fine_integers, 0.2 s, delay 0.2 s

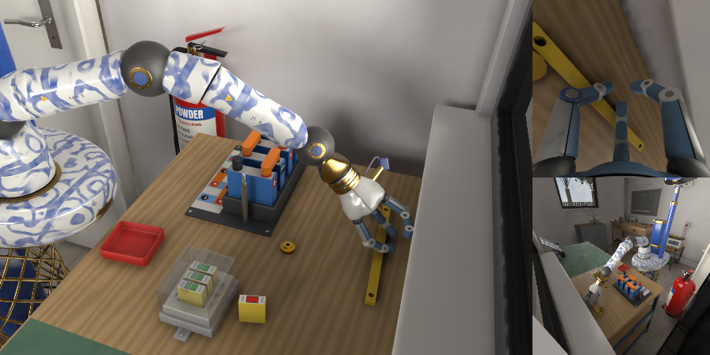R 843 134 32, 70 2 -71, 38 -86 35, 30, tips 0 -23 147, 20 12 146, -20 12 147. Base. Camera 825 -585 692, -26 75 -61, 94 33 0
84299,13439,3192,26476,7380,10923,3026,0,-2273,14671,2024,1197,14634,-1996,1171,14668,0,0,0

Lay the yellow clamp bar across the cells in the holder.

85124,13458,2193,26461,7410,10949,3089,0,-2282,14670,2054,1255,14636,-2002,1179,14664,-2,11,1
